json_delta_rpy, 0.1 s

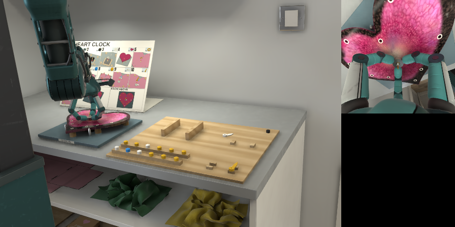R 422 305 901, 0 0 -100, -87 -50 0, 22, tips 0 -19 136, 17 10 136, -17 10 136. Base. Camera -411 -641 1314, 77 55 -32, 56 -82 -7

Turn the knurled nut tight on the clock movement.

{"arm": {"position": {"x": -0.9, "y": 0.3, "z": -0.1}, "rotation": {"roll": 0.0, "pitch": -0.1, "yaw": -9.8}, "grip": 0.12, "index": {"index_x": 2.4, "index_y": 0.7, "index_z": -0.9}, "middle": {"middle_x": -1.3, "middle_y": 0.6, "middle_z": -0.8}}}
